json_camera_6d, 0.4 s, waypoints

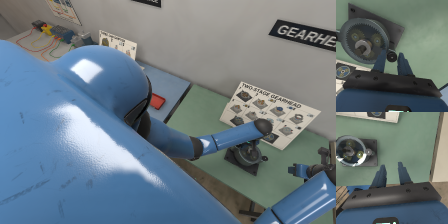R 571 265 589, 28 33 90, 92 16 -35, 34. L 404 187 761, 0 55 84, -94 -30 19, 34. Base. Head 52 57. Camera 852, 0 -55 -84
{"right": {"position": [0.571, 0.265, 0.589], "rotation": [0.261, -0.931, 0.256, 0.923, 0.163, -0.349], "gripper": 0.034}, "left": {"position": [0.404, 0.187, 0.761], "rotation": [-0.354, 0.783, -0.511, -0.935, -0.298, 0.191], "gripper": 0.034}, "base": [0.000, 0.000, 0.000], "head": [0.910, 0.991]}

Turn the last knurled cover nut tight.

{"right": {"position": [0.571, 0.265, 0.589], "rotation": [0.259, -0.931, 0.255, 0.923, 0.162, -0.349], "gripper": 0.034}, "left": {"position": [0.404, 0.187, 0.761], "rotation": [0.548, 0.701, -0.456, -0.837, 0.460, -0.297], "gripper": 0.034}, "base": [0.000, 0.000, 0.000], "head": [0.909, 0.991]}
